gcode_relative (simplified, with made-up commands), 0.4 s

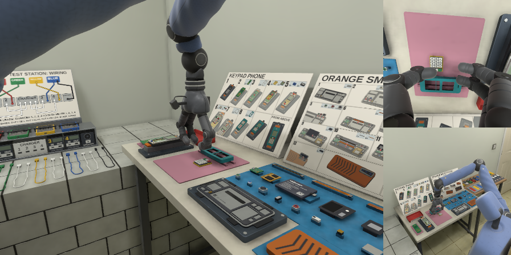R 694 -127 55, 0 2 -100, 17 98 2, 41, tips 0 -33 159, 15 31 161, -15 31 160. Base. Camera 209 -686 303, 62 74 -25, 76 -65 -3

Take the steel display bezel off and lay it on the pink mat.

G91 G1 X10.3 Y91.0 Z7.9 A0.6 B0.0 C0.0 S41.6
